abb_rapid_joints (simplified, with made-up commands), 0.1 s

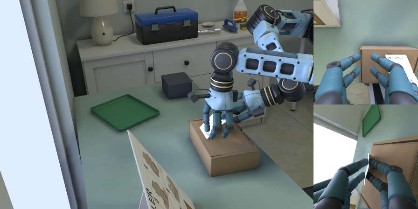R joints 107 -12 -118 83 -125 95 98, 559 27 136, 81 -40 -43, -54 -22 -81, 0, tips 19 -1 129, 19 13 129, -19 5 131, -19 -7 131. L joints 99 15 -93 48 -86 90 -60, 630 133 148, 9 -1 -100, -6 -100 0, 22, tips 19 19 131, 19 -19 131, -19 -19 131, -19 19 131. Torso joints 611. Base. Camera 968 875 661, -20 -87 -46, -97 25 -6
T_ROB_R: MoveAbsJ [107.0,-11.7,-118.2,83.0,-124.9,94.8,98.1], v10, fine, tool0;
T_ROB_R: g_MoveTo 0.0;
T_ROB_R: Set_thumb [18.5,-0.9,129.2];
T_ROB_R: Set_index [18.6,12.8,129.1];
T_ROB_R: Set_middle [-18.6,4.7,130.7];
T_ROB_R: Set_ring [-18.6,-7.3,130.7];
T_ROB_L: MoveAbsJ [98.7,14.6,-92.9,48.0,-85.9,90.5,-60.0], v10, fine, tool0;
T_ROB_L: g_MoveTo 21.6;
T_ROB_L: Set_thumb [18.6,18.7,131.2];
T_ROB_L: Set_index [18.6,-19.0,130.9];
T_ROB_L: Set_middle [-18.6,-18.9,131.2];
T_ROB_L: Set_ring [-18.6,18.9,131.2];
Set_torso [611.3];
Set_base [0.0,0.0,0.0];

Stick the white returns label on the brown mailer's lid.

T_ROB_R: MoveAbsJ [105.5,-11.9,-118.6,83.5,-124.7,94.8,99.1], v80, fine, tool0;
T_ROB_R: Set_thumb [18.5,0.6,128.0];
T_ROB_R: Set_index [18.6,9.7,127.8];
T_ROB_R: Set_middle [-18.6,-4.9,126.7];
T_ROB_R: Set_ring [-18.6,2.7,126.0];
T_ROB_L: MoveAbsJ [98.3,11.6,-92.9,46.5,-86.0,90.1,-58.6], v150, fine, tool0;
T_ROB_L: Set_thumb [18.6,18.6,131.1];
T_ROB_L: Set_index [18.6,-19.1,130.9];
T_ROB_L: Set_middle [-18.6,-19.0,131.2];
T_ROB_L: Set_ring [-18.6,19.0,131.1];
Set_base [0.1,0.0,0.0];
